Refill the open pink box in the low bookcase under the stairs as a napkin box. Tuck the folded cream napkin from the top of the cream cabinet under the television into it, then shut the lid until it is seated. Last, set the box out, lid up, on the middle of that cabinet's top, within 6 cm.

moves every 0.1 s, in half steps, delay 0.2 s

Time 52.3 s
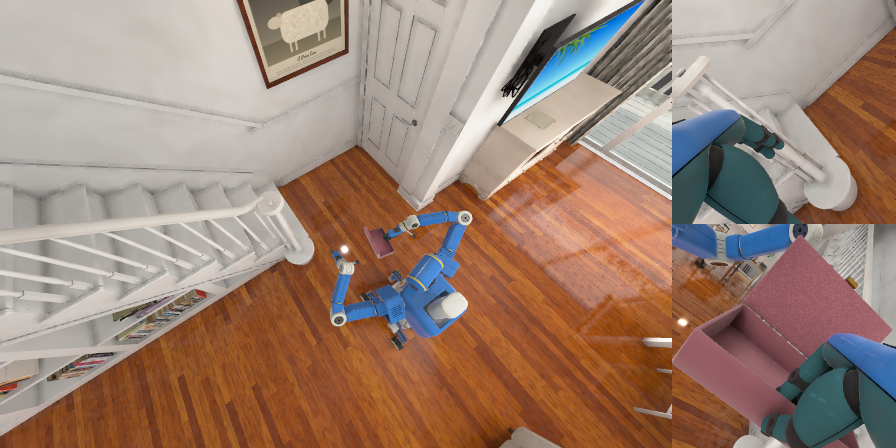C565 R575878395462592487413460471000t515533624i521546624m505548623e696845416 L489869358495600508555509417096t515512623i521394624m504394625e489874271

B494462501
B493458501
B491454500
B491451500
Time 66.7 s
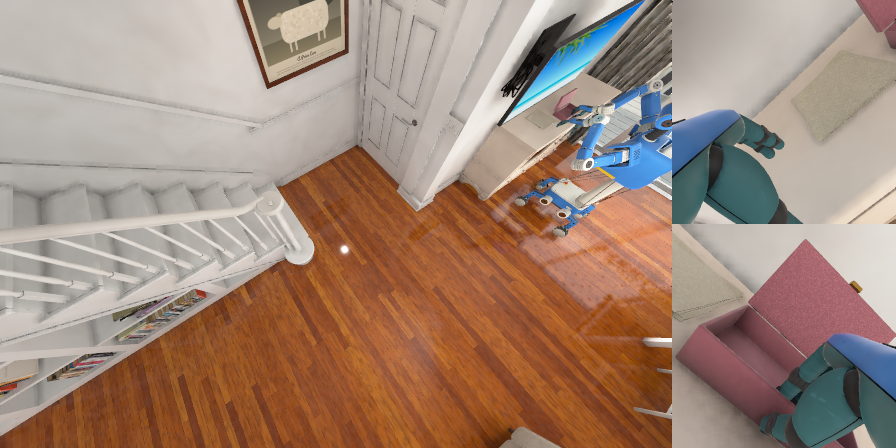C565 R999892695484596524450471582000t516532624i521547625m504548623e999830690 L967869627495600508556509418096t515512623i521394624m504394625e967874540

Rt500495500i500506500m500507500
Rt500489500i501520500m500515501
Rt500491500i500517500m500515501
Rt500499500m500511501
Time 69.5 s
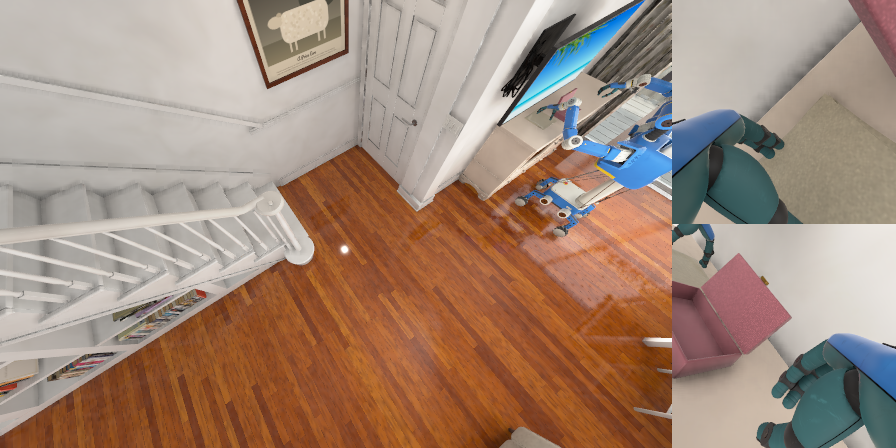C565 R999863721478597514418474551027t515526624i521568625m504567625e999841674 L964886691500600500555500416096t515512623i521394624m504394625e974876596

hold
hold
L500510496
L501532497500498500500
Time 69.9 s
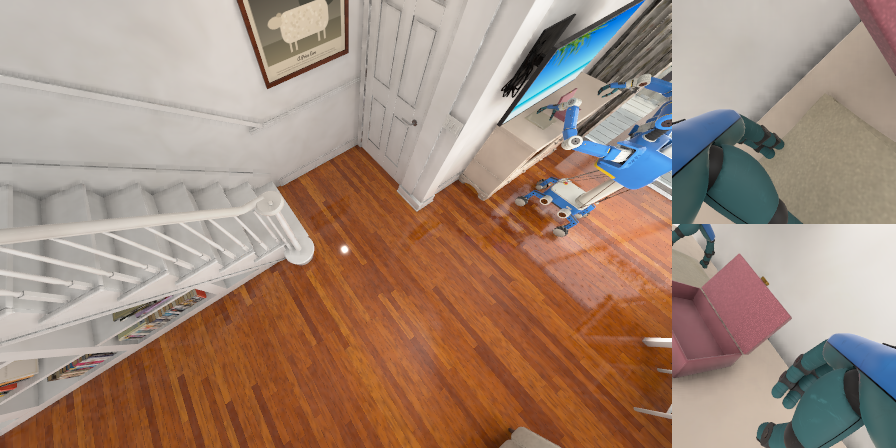C565 R999863721478597514418474551027t515526624i521568625m504567625e999841674 L964886691500600500555500416096t515512623i521394624m504394625e974876596

L499546498500496500500
L499544498
L501530497
hold
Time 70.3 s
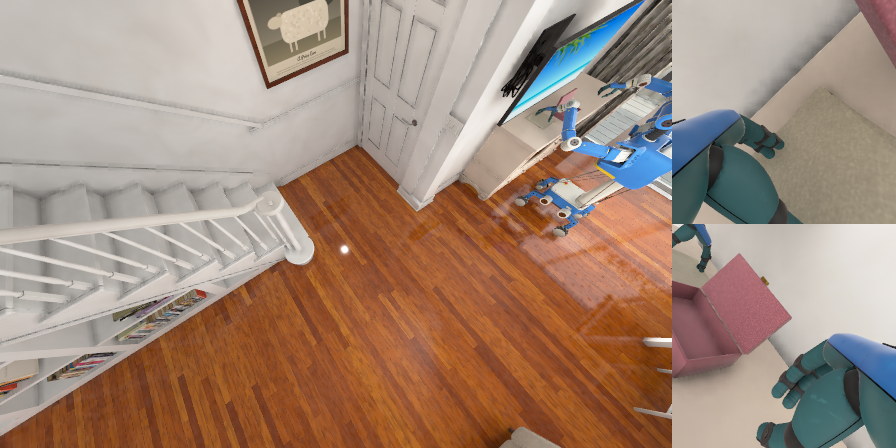C565 R999863721478597514418474551027t515526624i521568625m504567625e999841674 L964893691500600500556500417096t515512623i521394624m504394625e973880595

L499512498
hold
R497498499
Lt501496501i500505501m500506500
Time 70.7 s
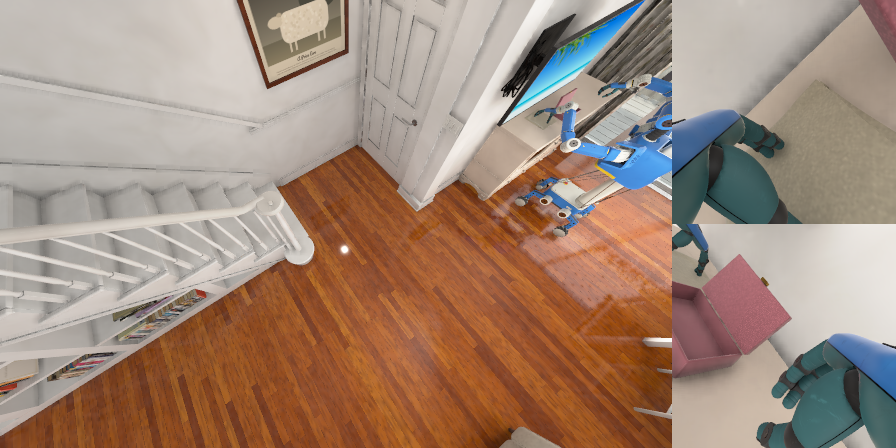C565 R999863721478596514418474551027t515526624i521568625m504567625e999841674 L964894691499600501556501417096t515512623i521394624m504393625e973881594

L499510498
Li500507501m500507501
L499508498t500491501i500506500m500507501
Lt500491501i500506500m500507501
Lt500491501i500506500m500507501
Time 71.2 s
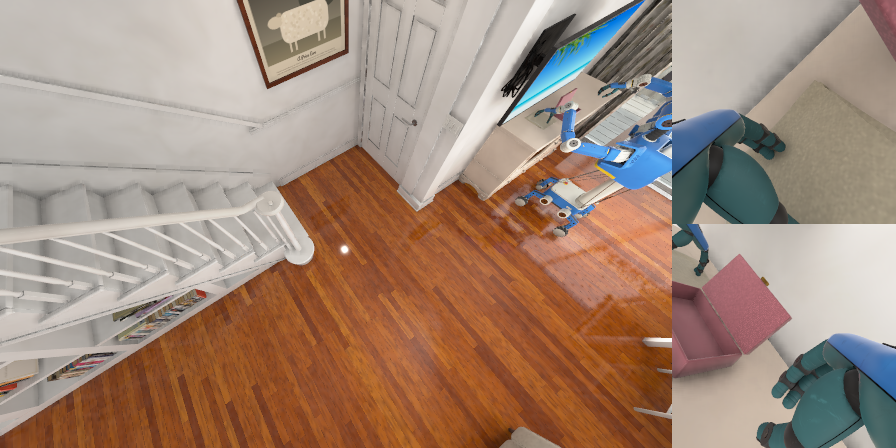C565 R999863720478596514418474551027t515526624i521568625m504567625e999841674 L964894691499600501556501417096t515510623i521401625m504397625e973881594

Lt500492501i500506500m500507501
Lt501492501i500506501
L499508498i500507500m500506500
Lt501493500i500506500m500506500
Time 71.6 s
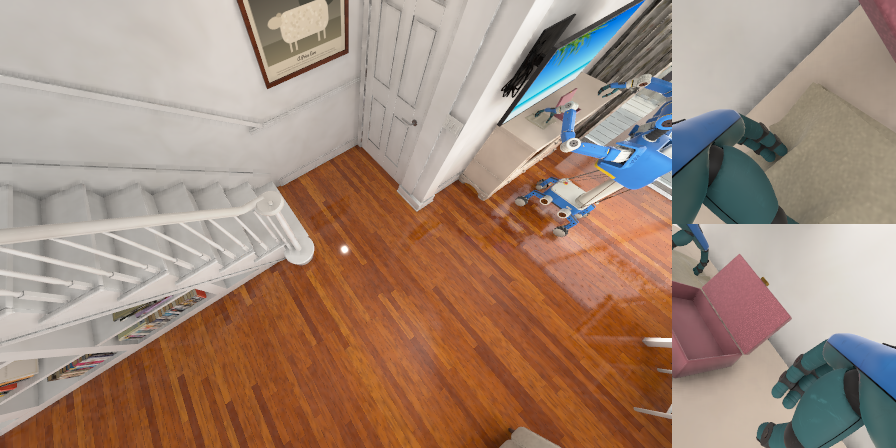C565 R999863720478596514418474551027t515526624i521568625m504567625e999841674 L964894691499600501556501417085t514504624i521407625m504400625e973880594

L499508498t500493500m500506500
Li500506500m500506500
Lt500493501m500506501
Lt500493501i500506501m500506501
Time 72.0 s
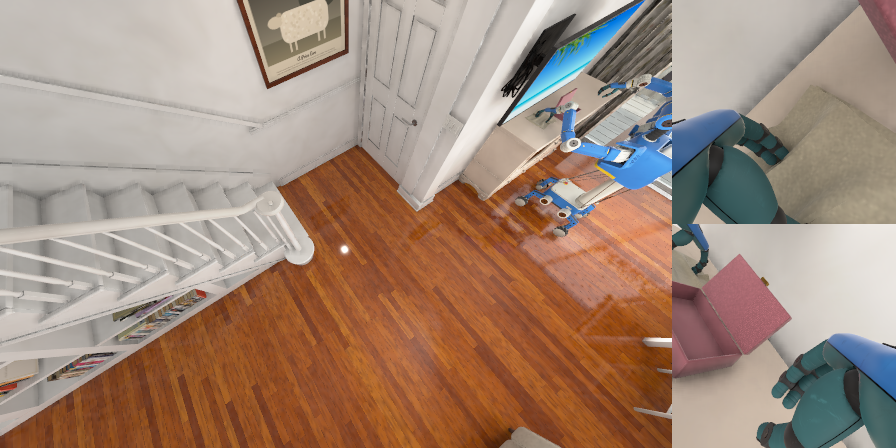C565 R999863720478596514418474551027t515526624i521568625m504567625e999841674 L964894691499600501556501417074t515498624i521412625m504406625e973880595

Li500506500m500505500
L499508496i500505500m500505500
Lt501496500i500505500m500505500
Li500505500m500505500
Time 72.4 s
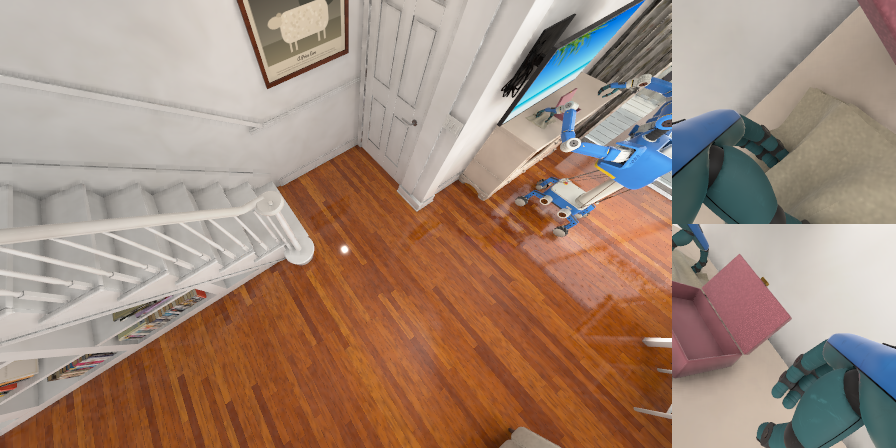C565 R999863720478596514418474551027t515526624i521568625m504567625e999841674 L965894691500600500556501417065t514495625i521418625m504412625e973880595

L497506499t501501500i500505500m500505500
Li500505500m500505500
Li500505500m500505500
L499508496i500505500m500505500
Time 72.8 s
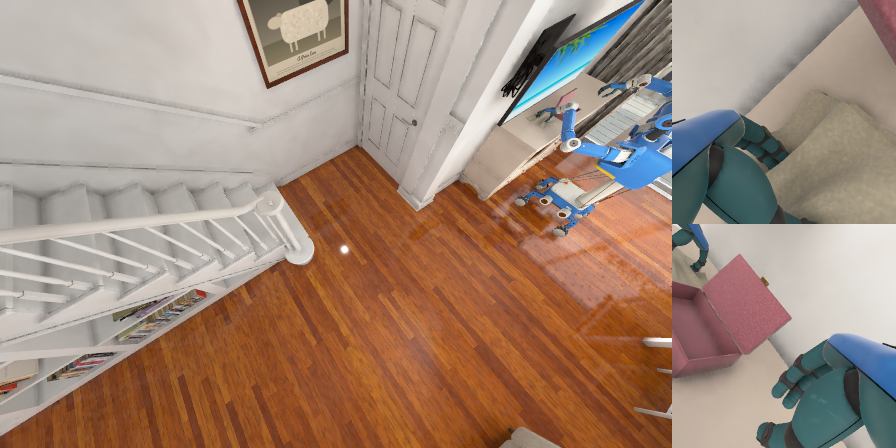C565 R999863720478596514418474551027t515526624i521568625m504567625e999841674 L964894691500600500556501417061t515495624i521421625m504416625e973880595

Li500505500m500505500
Li500505500m500505500
Li500505500m500505500
Li500505500m500504500
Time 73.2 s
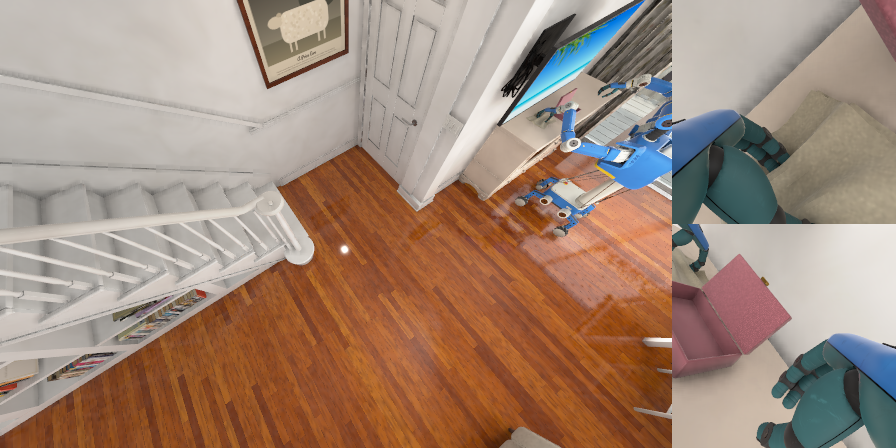C565 R999863720478596514418474551027t515526624i521568625m504567625e999841674 L964894691500600501556501417057t515496624i521425625m504422625e973880595

Li500506500m500504500
Li500506500m500504500
Li500506500m500504500
Li500506500m500504501
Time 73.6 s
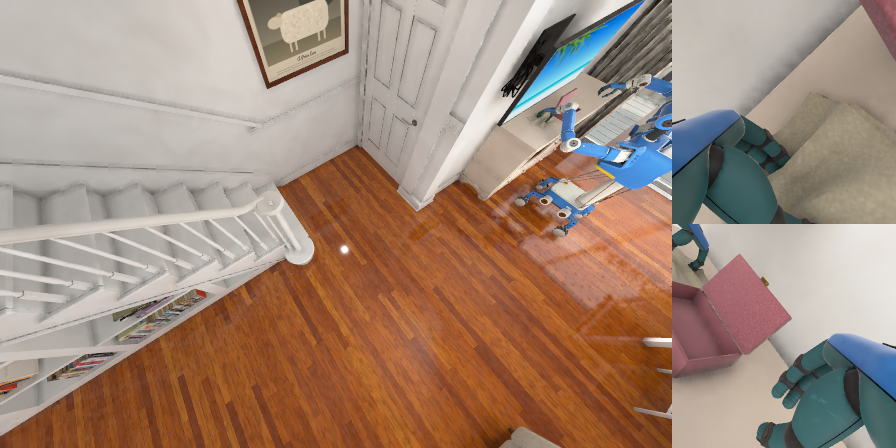C565 R999863721478596514418474551027t515526624i521568625m504567625e999841674 L964894691500600501556501417052t515496624i521430626m504427625e973880594

Li500507500m500504501
Li500507500m500505500
L501508497i500508500m500506500
Li500506499m500506500
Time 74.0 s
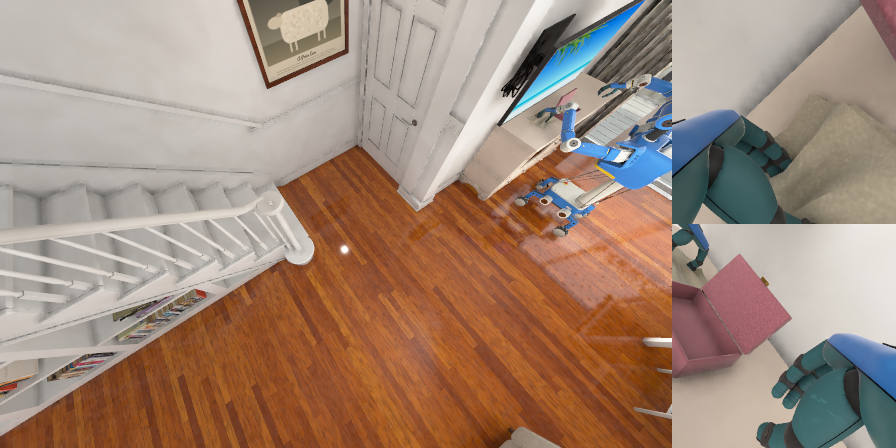C565 R999863721478596514418474551027t515526624i521568625m504567625e999841674 L964894691499600501556501417048t515496625i521434626m504431626e973880594

Li500502499m500506500
L499508496m500506500
Lm500506500
Lm500506500
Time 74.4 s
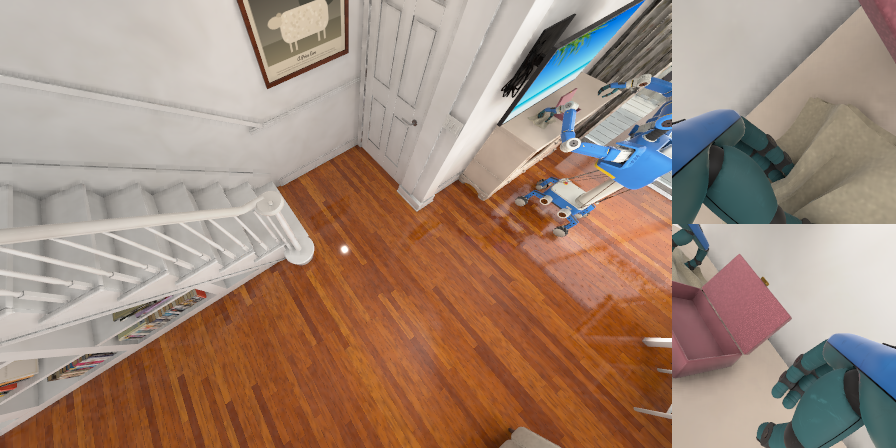C565 R999863721478597514418474551027t515526624i521568625m504567625e999841674 L964894691499600501556501417042t515496624i521439625m504439626e973880595

Lm500506500
Lm500506500
Lm500506500
Lm500505500
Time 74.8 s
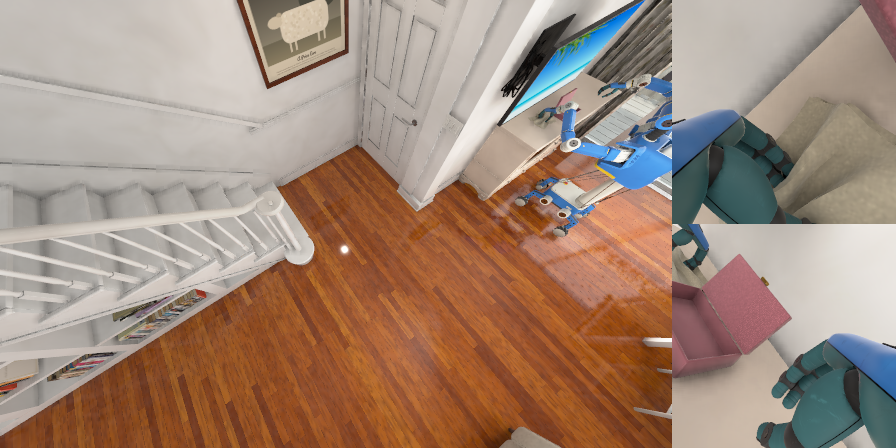C565 R999863721478597514418474551027t515526624i521568625m504567625e999841674 L964894691500600501556501417039t515496625i521439625m504445625e973880595

Lt500491500i500503499m500502499
Lt501478499i500510497m501504497
Lt502466495i499517493m501508495
Lt502464492i499519492m501512495
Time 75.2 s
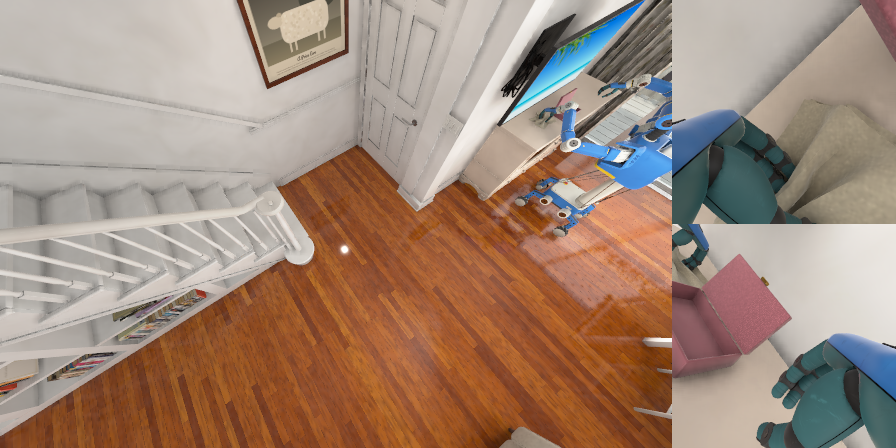C565 R999863721478596514418474551027t515526624i521568625m504567625e999841674 L964894691500600500556500417033t515494625i521441624m504450625e973880595

Lt502472492i499516494m501511496
Li500513497m500508498
L499506498t502478493i499514495
L499506498t502476492i499516494
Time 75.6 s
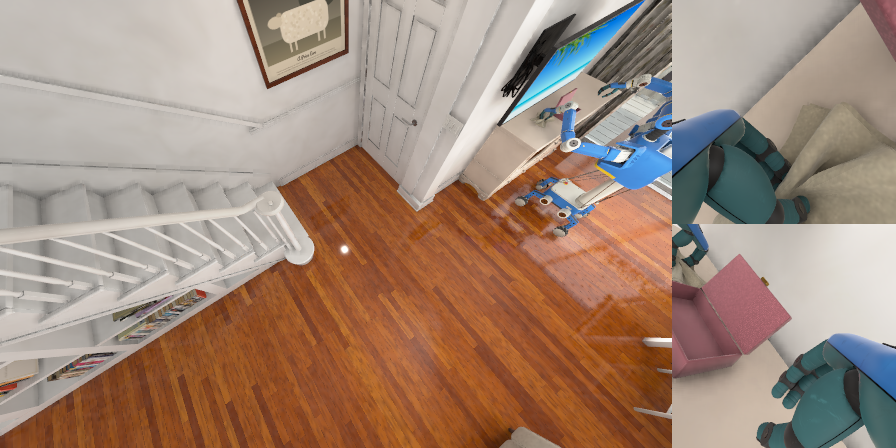C565 R999863721478597514418474551027t515526624i521568625m504567625e999841674 L964894691500600500556500417002t516473623i520454621m504457622e973880595

Lt502474491i499517492
L499498498t502473491i498517492
L500490500t502471490
L503478501i498516491
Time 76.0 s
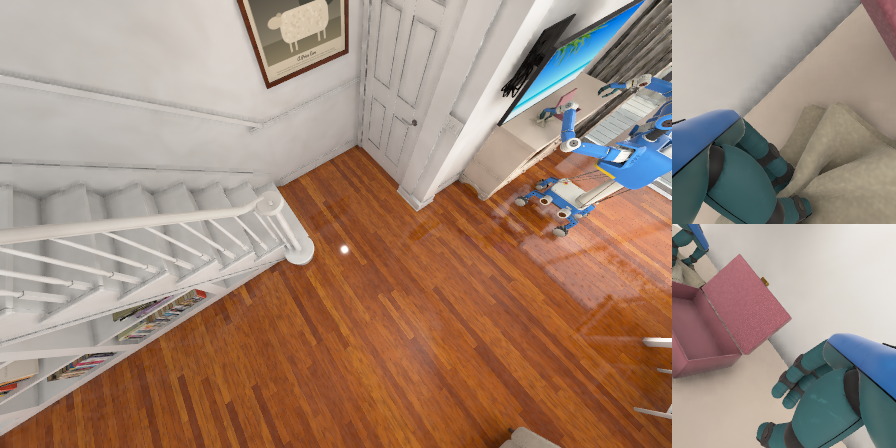C565 R999863720478597514418474551027t515526624i521568625m504567625e999841674 L964894691500600500556500417002t516475624i520457623m506458623e973880595

L504454500t503469489
L507426502m499506496
L517410504
L528406507
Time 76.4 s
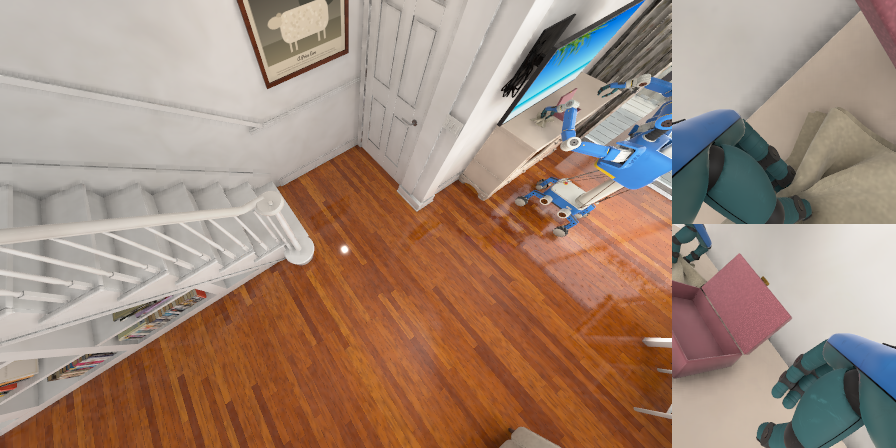C565 R999863721478597514418474551027t515526624i521568625m504567625e999841674 L965888692500600500556500417002t516475624i520457623m506458623e974876597

L547418510
L570436514500502500500
L590456518
L603468519500504500500
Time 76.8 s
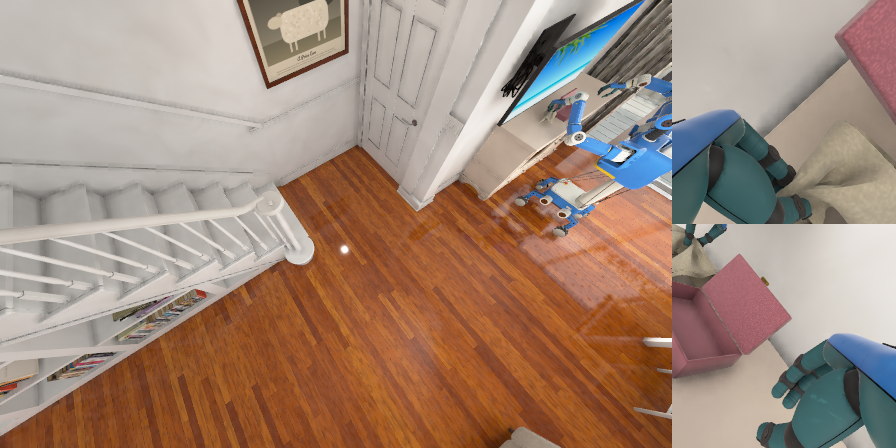C565 R999863721478597514418474551027t515526624i521568625m504567625e999841674 L971872694500600500556500417002t516474624i521457623m504458623e978866604

L608472519
L610474519500504500500e536476538
L605478523500504500500e541476542
L603484530
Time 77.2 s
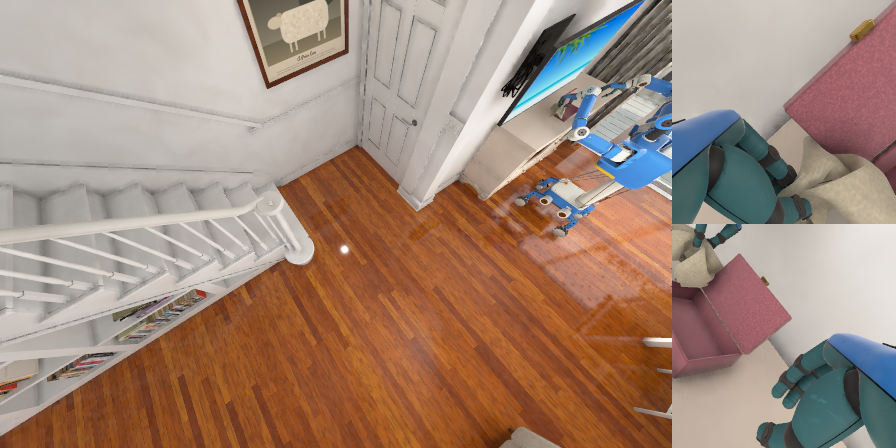C565 R999863721478597514418474551027t515526624i521568625m504567625e999841674 L992865698500600500555500416002t516474624i521457623m504458623e985862612

L596496539
L586502542
L567506537
L549504529
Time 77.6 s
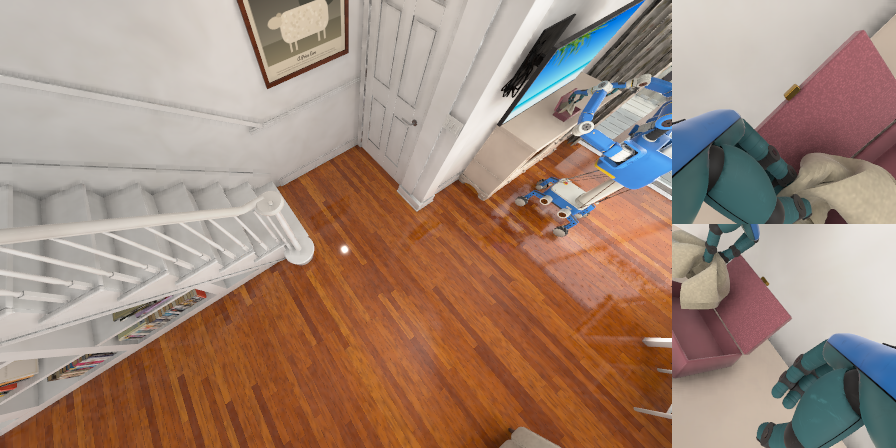C565 R999863721478597514418474551027t515526624i521568625m504567625e999841674 L999864705500600500553500415002t516474624i521457623m504458623e996859621

L530502517
L513498506502502499500
L502498499
hold
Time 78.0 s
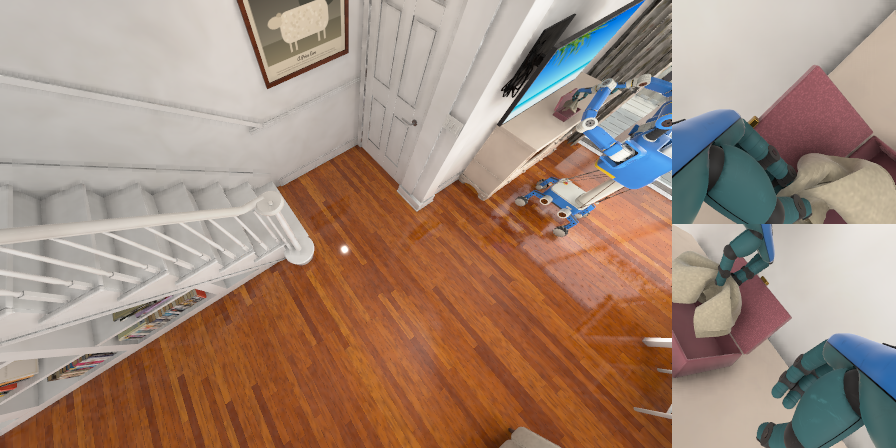C565 R999863721478597514418474551027t515526624i521568625m504567625e999841674 L999865711500600499553500415002t516474624i521457623m504458623e999858625

hold
hold
hold
hold
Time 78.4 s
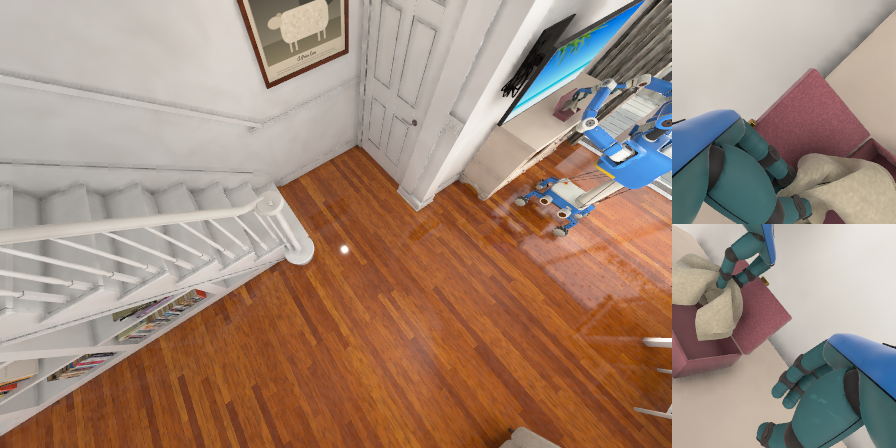C565 R999863721478597514418474551027t515526624i521568625m504567625e999841674 L999865711500600500553500415002t516474624i521457623m504458623e999858625

L499496496
hold
hold
hold
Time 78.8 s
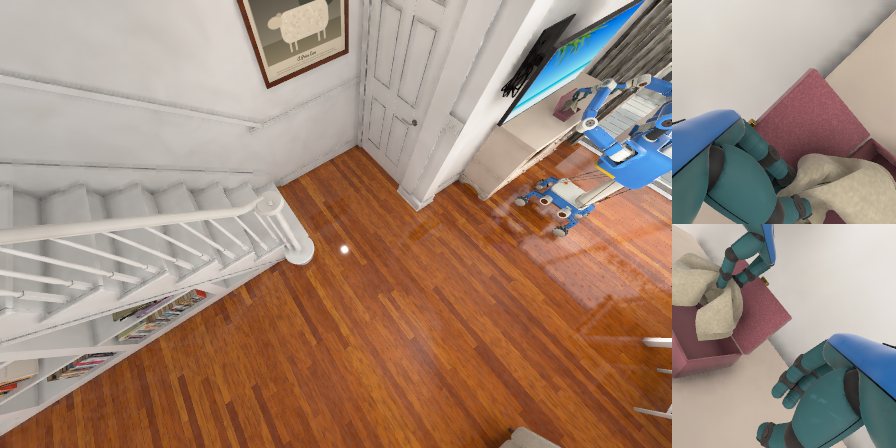C565 R999863721478597514418474551027t515526624i521568625m504567625e999841674 L999865711500600500553500415002t516474624i521457623m504458623e999858625

L499516498503500501500
L499538498505500502500
L499554496508498504500
L499556496508500505500
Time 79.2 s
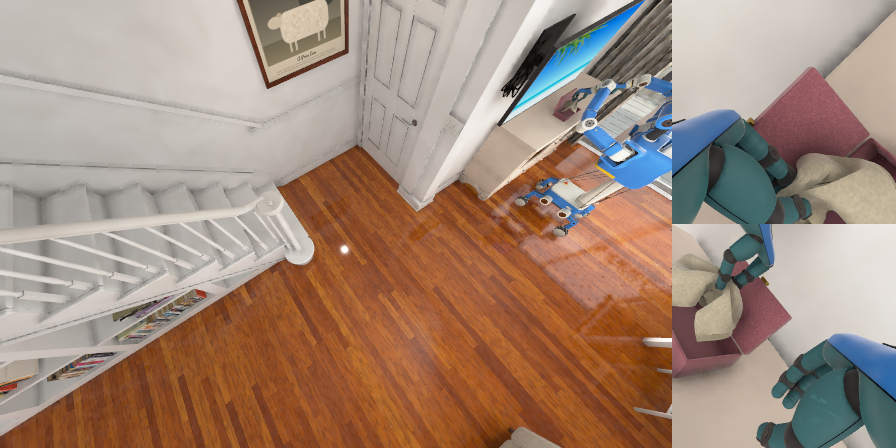C565 R999863721478597514418474551027t515526624i521568625m504567625e999841674 L999870711499600502553502415002t516474624i521457623m504458623e999861625

L502556493511500507500
L503556490511500507500e477542485
L505556485510500505500e477538483
L506554483508500505500
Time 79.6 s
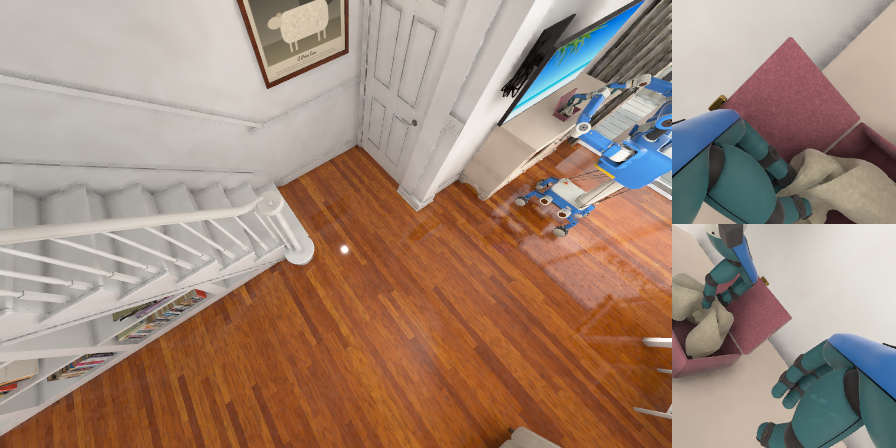C565 R999863721478597514418474551027t515526624i521568625m504567625e999841674 L999880711495600509553510416002t516474624i521457623m504458623e995870622

L506546481508500505500
L506536483506500504500
L502522489
hold
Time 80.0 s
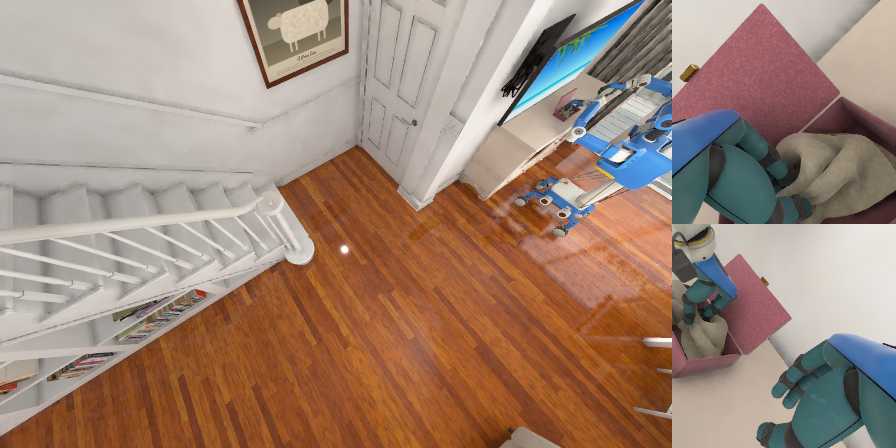C565 R999863721478596514418474551027t515526624i521568625m504567625e999842675 L999890708491599514552517416002t516474624i521457623m504458623e991877619

L499500498500500500500
L499500498
hold
Lt502472491i498513493m500503498
Lt501483496i500495501m500491501
Lt500496499i500483502m499480502
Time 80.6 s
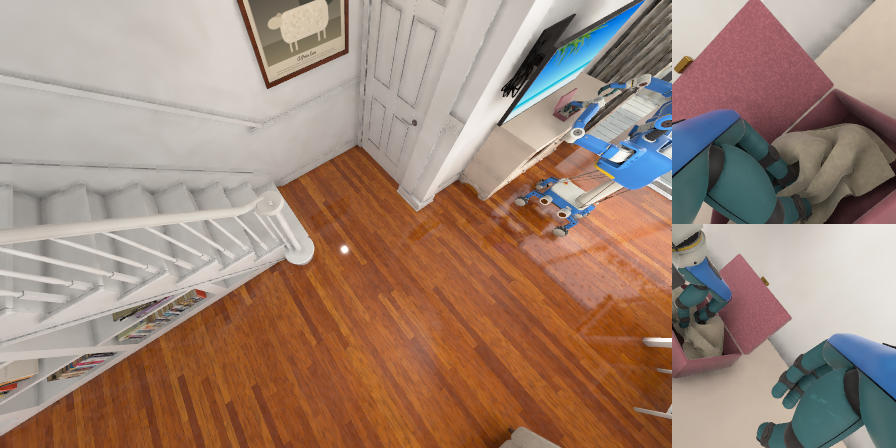C565 R999863721478597514418474551027t515526624i521568625m504567625e999842675 L999891708491599515552517416002t516474624i521456623m504457623e991878618

Lt499502501i500477502m500481502
Lt499506501i500480500m501484500
Li500484499m501487500
Li500490498m501492500
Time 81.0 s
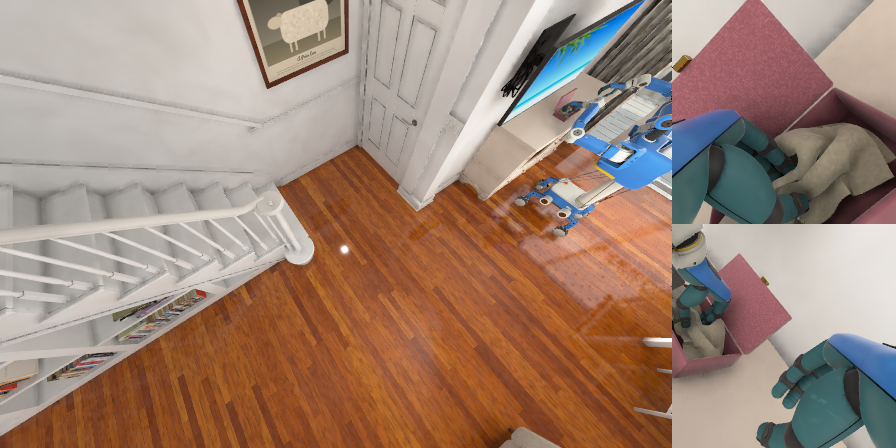C565 R999863721478597514418474551027t515526624i521568625m504567625e999842675 L999891708491599514552517416021t515473624i521435625m503437625e991878618

Li500493499m500495501
L499486498i500497500m500498501
L499468498t500495499i500498501
L499444496t501488498i500505501m500502500
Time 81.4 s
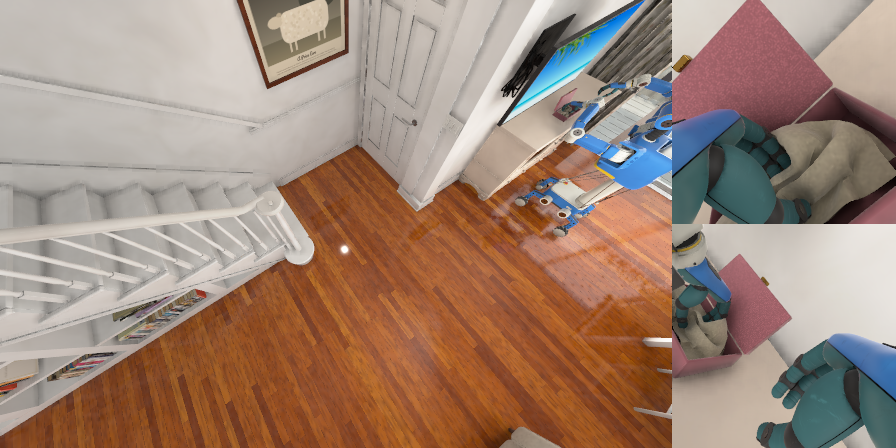C565 R999863721478597514418474551027t515526624i521568625m504567625e999842675 L999891708491599514552517416032t515475624i521425624m504430625e991878618

L498426494t502480495i500511499m500505498
L490416485502502499500t502480494i500513498m500507498
L479418472502504499500t499510502i500502501m500500501
L461436453503508501500
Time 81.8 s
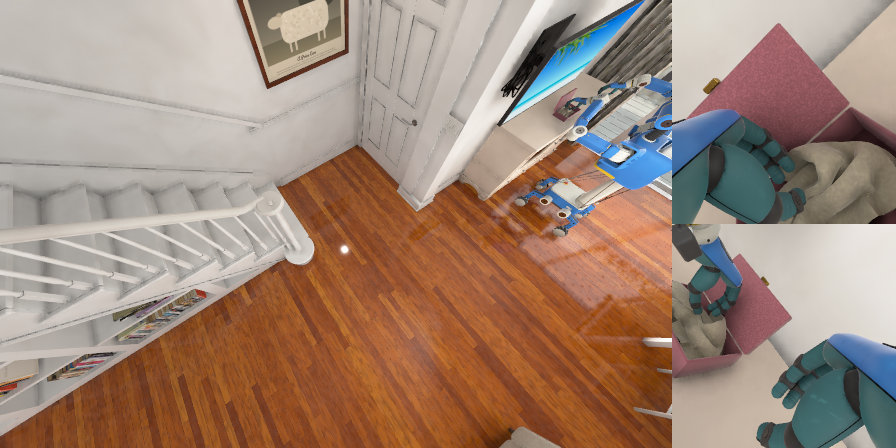C565 R999863721478597514418474551027t515526624i521568625m504567625e999842675 L999876706491599515551517416005t517455619i521436623m504435624e992871619

L444456431501514502500
L430474417503518501500e433508425
L424480411503520501500
L423484409503520501500
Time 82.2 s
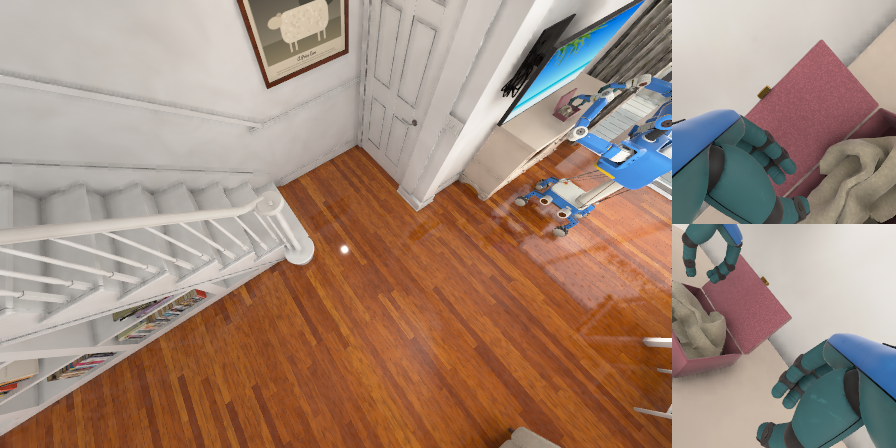C565 R999863721478597514418474551027t515526624i521568625m504567625e999841675 L999868693492598517543519412027t515474624i521432625m504432626e982870609

L426486410500520500500
L432486415500518500500
L436484421501518502500
L445486433501514502500
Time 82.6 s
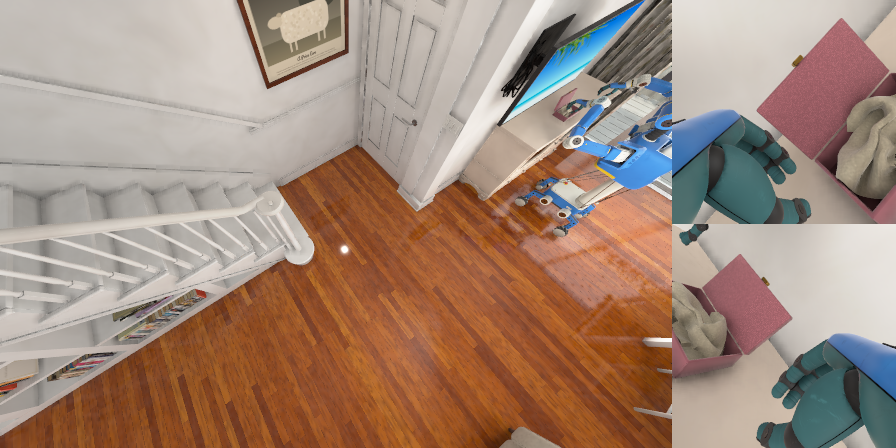C565 R999863721478597514418474551027t515526624i521568625m504567625e999841674 L997866678494598519532520407027t515474624i521432625m504432626e971874590

L457490448500512500500
L472494466
L487496483
L499496496500500500500
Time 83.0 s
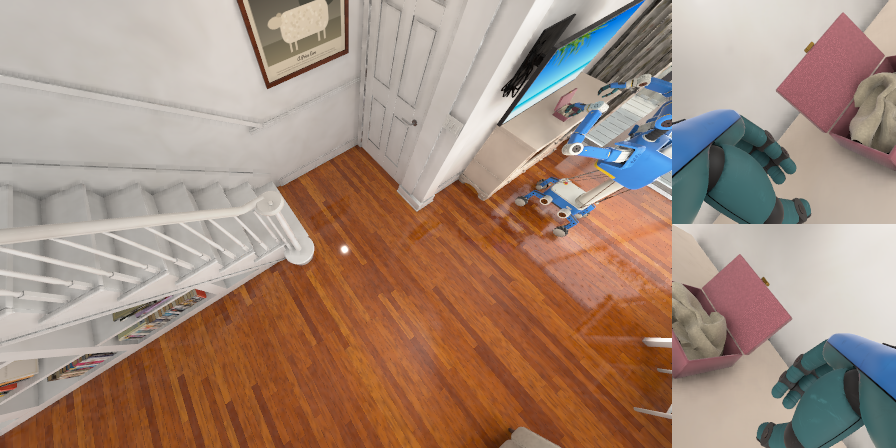C565 R999863720478597514418474551027t515526624i521568625m504567625e999841674 L988864667495598521524521405027t515474624i521432625m504432626e967876578

hold
hold
hold
hold
R473490514500508500500t500492500i500508500m500509500
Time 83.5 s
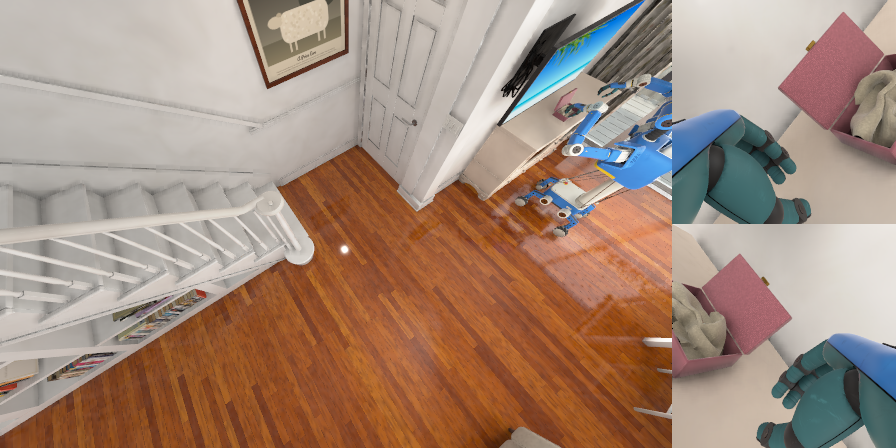C565 R999863721478597514418474551027t515526624i521568625m504567625e999841674 L988864667495598521524521405027t515474624i521432625m504432626e967876578

R444482532499518498500
R413476548499524496500
R401474556499528496500
R396472558499530498500e378460546
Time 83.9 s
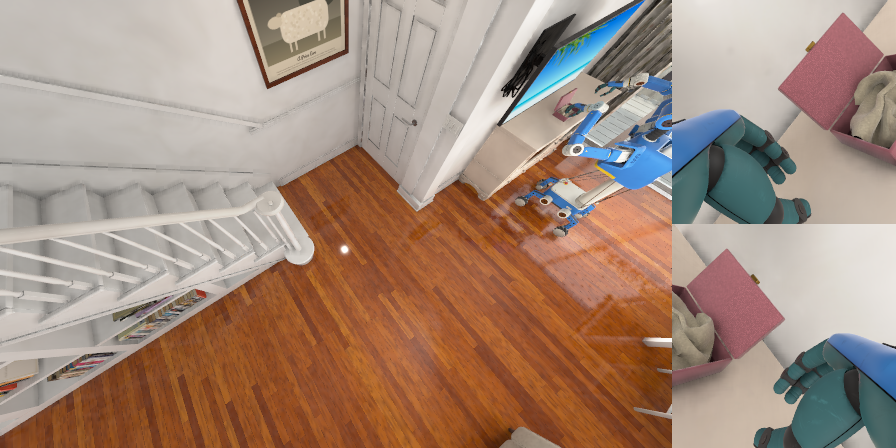C565 R999860726481597515423475559042t515519624i521575625m504575625e999837681 L988864667495598521524521405027t515474624i521432625m504432626e967876578

R397470560497532499500e368462537
R397470560499532498500e362466526
R397474556499532498500e357476517
R397486532501526497500e367482505
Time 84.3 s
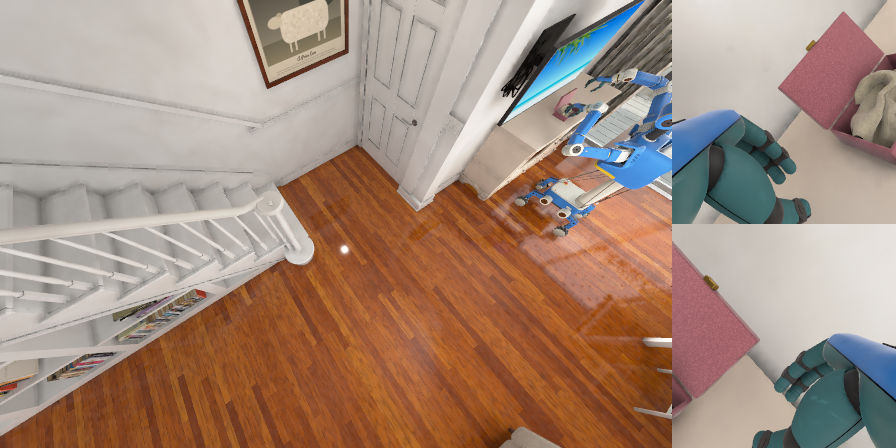C565 R999855739486598516437479574043t515518624i521576625m504576625e999830689 L988864667495598521524521405027t515474624i521432625m504432626e967876578

R401500503500520500500
R409518468
R418532447
R431538442
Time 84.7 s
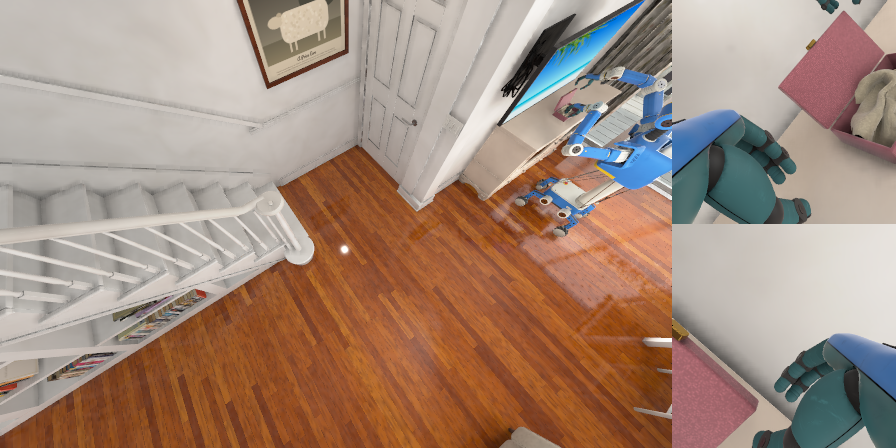C565 R999856739489598517448480583043t515518624i521576625m504576625e999828689 L988864667495598521524521405027t515474624i521432625m504432626e967876578

R445532450e454498492
R466514449505500502500
R485496442508500504500
R498488432512500508500
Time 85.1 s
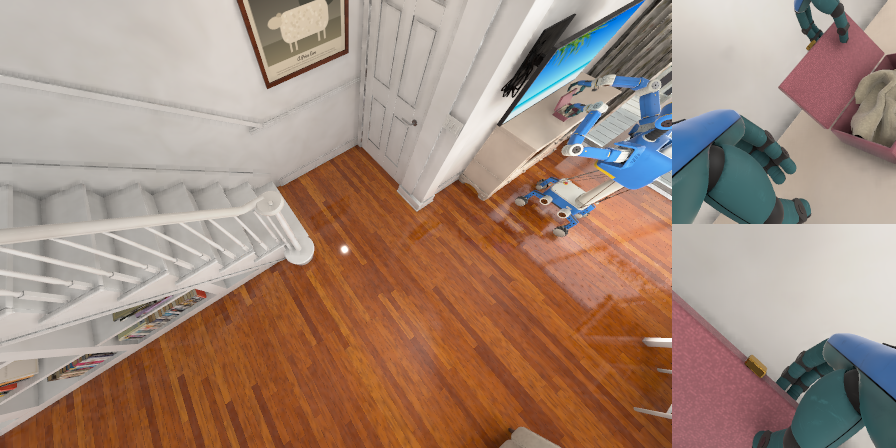C565 R999862729488597519448477582043t515518624i521576625m504576625e999827687 L988864667495598521524521405027t515474624i521432625m504432626e967876578

R503488428515500511500
R511496426522500513500
R519504426525500516500
R530518431528500517500e529486493
